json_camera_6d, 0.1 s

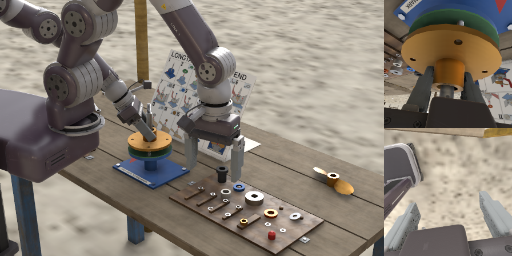R 45 84 1266, 0 91 42, 87 21 -45, 94. L -129 15 1917, 59 73 34, 0 -42 91, 44. Base. Camera 945, 0 -91 -42
{"right": {"position": [0.045, 0.084, 1.266], "rotation": [0.501, -0.362, 0.786, 0.865, 0.212, -0.454], "gripper": 0.094}, "left": {"position": [-0.129, 0.015, 1.917], "rotation": [-0.809, 0.534, 0.247, -0.001, -0.421, 0.907], "gripper": 0.044}, "base": [0.000, 0.000, 0.000]}

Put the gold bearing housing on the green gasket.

{"right": {"position": [0.044, 0.084, 1.265], "rotation": [0.501, -0.363, 0.785, 0.865, 0.210, -0.455], "gripper": 0.094}, "left": {"position": [-0.130, 0.018, 1.918], "rotation": [-0.807, 0.535, 0.248, 0.000, -0.421, 0.907], "gripper": 0.034}, "base": [0.000, 0.000, 0.000]}
